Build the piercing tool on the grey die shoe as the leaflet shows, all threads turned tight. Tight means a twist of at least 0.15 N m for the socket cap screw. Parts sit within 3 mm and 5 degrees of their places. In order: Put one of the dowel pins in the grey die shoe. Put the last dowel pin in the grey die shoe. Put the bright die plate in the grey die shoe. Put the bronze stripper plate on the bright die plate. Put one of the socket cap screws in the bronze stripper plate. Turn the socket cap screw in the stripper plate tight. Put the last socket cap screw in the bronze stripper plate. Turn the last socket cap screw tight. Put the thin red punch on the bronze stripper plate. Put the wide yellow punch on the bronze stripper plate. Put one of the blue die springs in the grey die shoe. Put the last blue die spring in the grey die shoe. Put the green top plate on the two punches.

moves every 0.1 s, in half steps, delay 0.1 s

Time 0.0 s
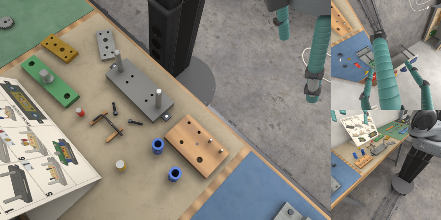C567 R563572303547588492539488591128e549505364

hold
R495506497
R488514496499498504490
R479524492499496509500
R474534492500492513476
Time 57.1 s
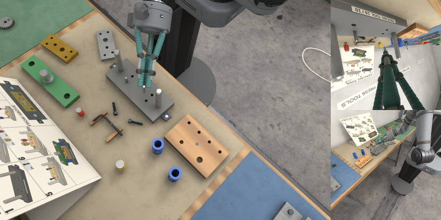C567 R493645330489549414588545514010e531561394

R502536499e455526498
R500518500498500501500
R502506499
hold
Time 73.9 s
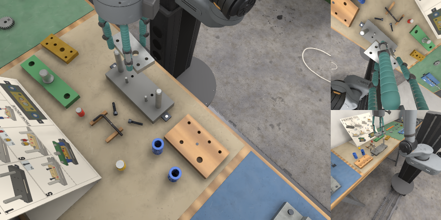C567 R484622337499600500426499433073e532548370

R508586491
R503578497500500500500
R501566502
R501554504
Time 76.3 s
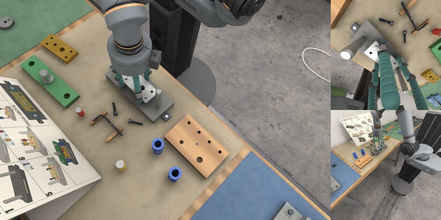C567 R485658335500600500428500430073e527554364

R501510502500500500511
hold
hold
hold
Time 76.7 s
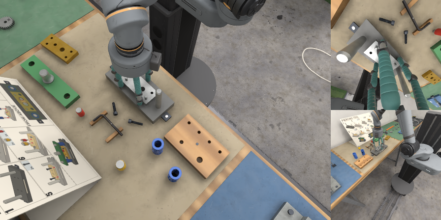C567 R485659335500600500428500430085e526554363

hold
hold
R500482500
R497462499498500501500
R493444498496500506500
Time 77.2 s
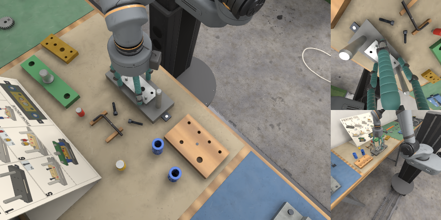C567 R485655335500600499428499430085e528553365

R489434497494498513500
R471426495492498520500
R451426493489496525500
R429440496489496529500
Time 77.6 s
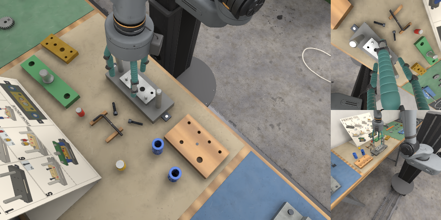C567 R479639334486599492431485430085e535548370

R413458499490496533500
R403476507492496534500
R399492514494496534503
R397506528499496528500
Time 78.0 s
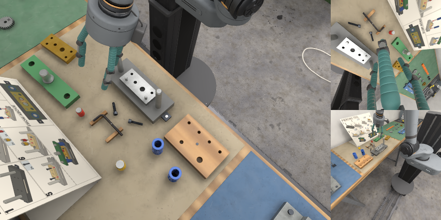C567 R459633335463592486439464429085e535548373

R401514537502496520500
R406520546507496508500
R412526552509496497500
R420532558511496484500
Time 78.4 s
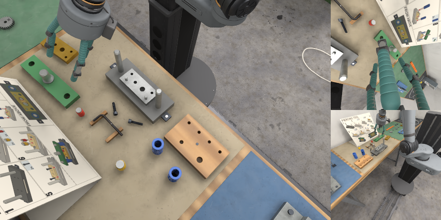C567 R438637344457590488444464425088e521551373

R431536565512496473500
R440536568511496469503
R449536568510496467503
R457536567509496470500
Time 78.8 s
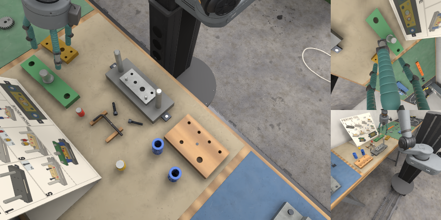C567 R424645359479598497440485421091e495559376

R464540564505498471500
R475540557503498476500
R483540546501498483500
R492538526501498491500
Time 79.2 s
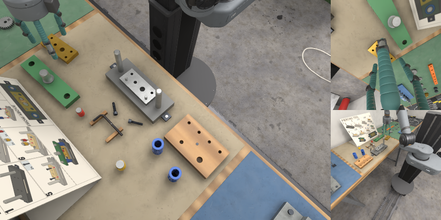C567 R418653371498600500440498420091e476568383

R497532511501500496500
R501518502
R501506502
hold
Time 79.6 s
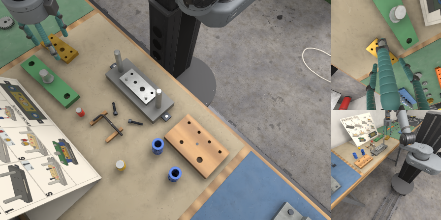C567 R418658373500600500440500420091e474570383

hold
R499514498
R499526498
R500530500
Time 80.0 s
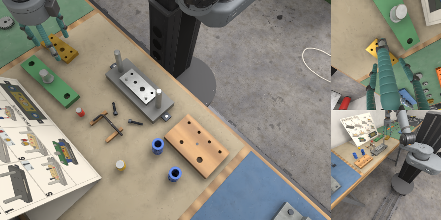C567 R418661373500600500440500420091e473571383

R500524500e498516494
R500518500
R499510498
hold
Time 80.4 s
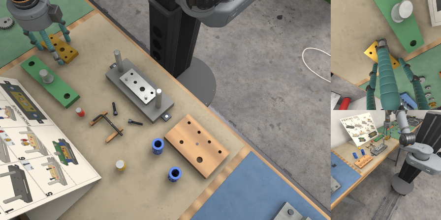C567 R418665373500600500440500420091e473573382

hold
R501500502500500500460
R500500500500500500460
R500500500500500500460
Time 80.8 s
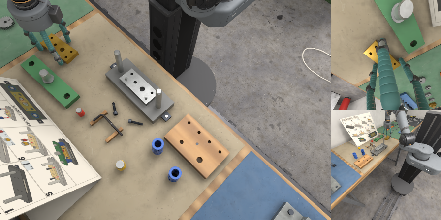C567 R418665373500600500440500420087e473573382

R500500500500500500460
R500500500500500500460
R500500500500500500490
R500500500500500500490
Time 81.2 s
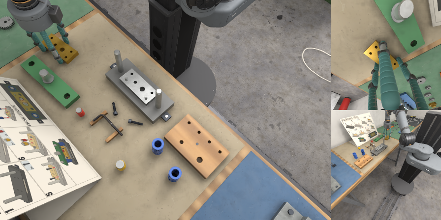C567 R418665373500600500440500420074e473573382

R500500500500500500490
hold
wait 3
R500482500499500503500
R503462497498500507500
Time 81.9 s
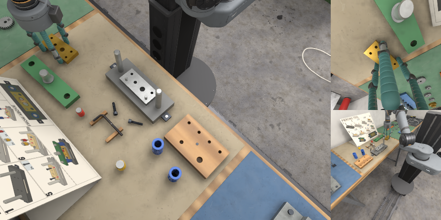C567 R418664373500600500440499420073e474573382

R515440489497502516500
R531426479494504521500
R547426472492504528500
R558432466489504531500
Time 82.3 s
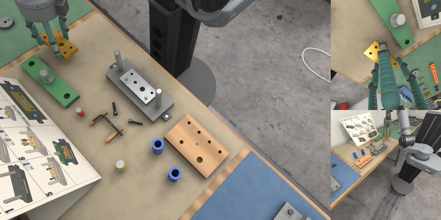C567 R423651369483598494440485422073e491561381

R567434461487504532500
R570432458486506528500
R575434454487506519500
R579438453492504507500
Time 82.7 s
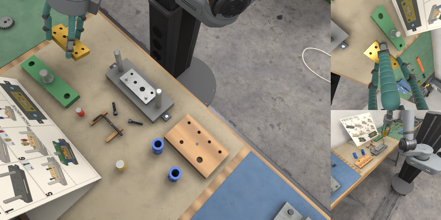C567 R439638359462591485442464427073e521549380

R582440454497504491500
R582442454501506478500
R580448455505506471500
R580454456510504467500
